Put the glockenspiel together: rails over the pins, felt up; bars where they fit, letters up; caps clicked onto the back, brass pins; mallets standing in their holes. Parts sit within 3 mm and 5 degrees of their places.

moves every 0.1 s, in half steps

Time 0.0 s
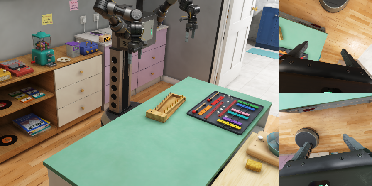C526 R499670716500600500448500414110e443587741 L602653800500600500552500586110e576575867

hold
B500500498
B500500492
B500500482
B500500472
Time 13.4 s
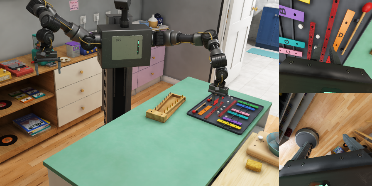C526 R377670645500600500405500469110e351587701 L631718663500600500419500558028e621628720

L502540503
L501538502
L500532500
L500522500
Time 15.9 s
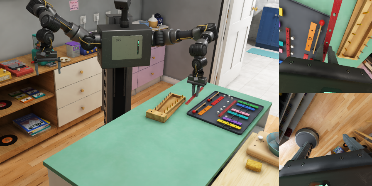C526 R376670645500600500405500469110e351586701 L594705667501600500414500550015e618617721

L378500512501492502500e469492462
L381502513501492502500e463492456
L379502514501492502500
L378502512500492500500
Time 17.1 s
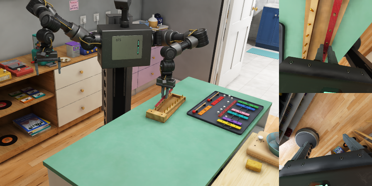C526 R377670645500600500405500469110e351586701 L550714672500600500410500543015e598621699

L500502500
hold
hold
hold
hold
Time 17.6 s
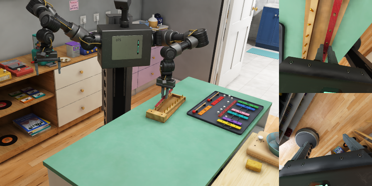C526 R377670645500600500405500469110e351586701 L550714672500600500410500543015e598621699

L497506506
L494512510498502501500
L494514510
L499512505
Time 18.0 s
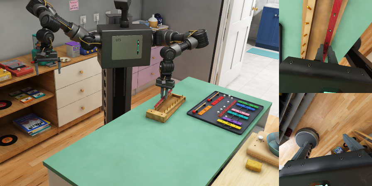C526 R376670645500600500405500469110e351586701 L549716673500600500410500544015e599622699

L500510500
L500512500
L500510500e496500498
L500514500
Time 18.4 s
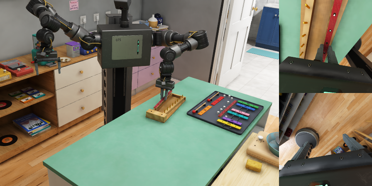C526 R376670645500600500405500469110e351586701 L549718673500600500410500544015e599624698

hold
hold
hold
L500506500
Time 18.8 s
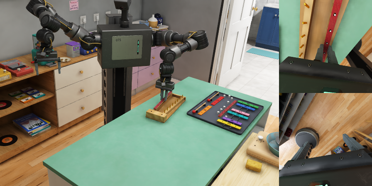C526 R377670645500600500405500469110e351586701 L549719673500600500410500544015e598624698

L500512500
L500514500
L500512500
L500508500
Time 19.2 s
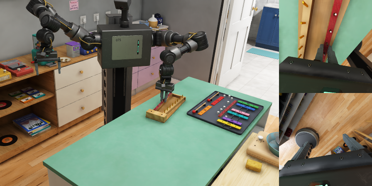C526 R377670645500600500405500469110e351586701 L549721673500600500410500544015e598626698

hold
hold
L500500500500500500511
hold
hold
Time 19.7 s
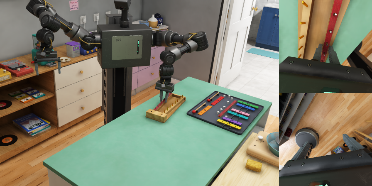C526 R377670645500600500405500469110e351586701 L549721673500600500410500544027e598626697

hold
hold
L500500500
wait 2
L500480500
L504456500500500500503
L521428500500502500500
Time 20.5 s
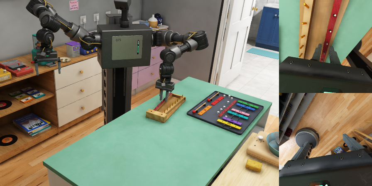C526 R377670645500600500405500469110e351586701 L549718673500600500410500544029e599623698

L546418499
L580434498500504500500
L609462497500504500500
L626488499500506500500e564494572
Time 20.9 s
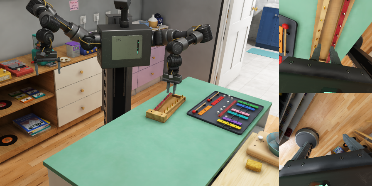C526 R376671645500600500405500469110e351587701 L562706673500600499411500546029e607616709

L628498498500508500500
L628500498502508499500
L627500496502508499500
L627500496499506498500
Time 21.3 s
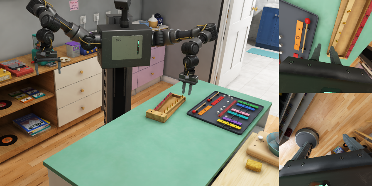C526 R376670645500600500405500469110e351587701 L587705672499600500414499551029e618617721

L628500498499506498500
L628500498499508498500e524504537
L627500496500508500500e515500526
L629500495499508498500
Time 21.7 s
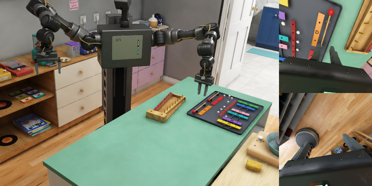C526 R377670645500600500405500469110e351586701 L612705671499600500416499555029e623618729

L627500496499506498500
L627500496501508497500
L629502495501508497500
L624508496
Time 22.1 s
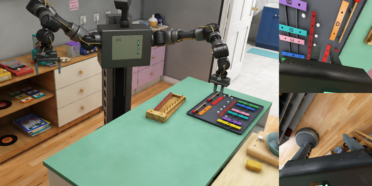C526 R377670645500600500405500469110e351586701 L636705671499600500419499559029e623620728

L617516495499504498500
L583540496
L546560496
L517560497
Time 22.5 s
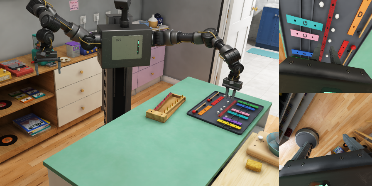C526 R377670645500600500405500469110e351586701 L654712670499600500420499560029e621627722

L505542497
L499522498
L497510499
hold
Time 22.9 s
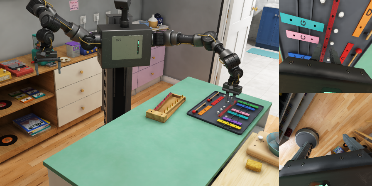C526 R377670645500600500405500469110e351586701 L654718670500600500420500560029e621631721

hold
hold
L492500491
L485502481
L478514473
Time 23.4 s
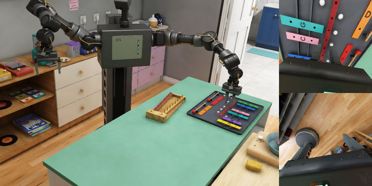C526 R377670645500600500405500469110e351586701 L653718669500600500420500560029e621631720

L478528473
L486538483
L495538491e496538489
L502530499
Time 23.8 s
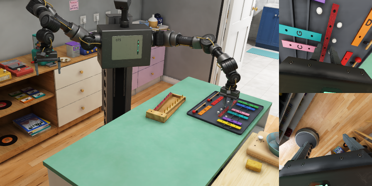C526 R376670645500600500405500469110e351586701 L650724665500600500420500560029e619636716

L501522502
L500512500
hold
hold
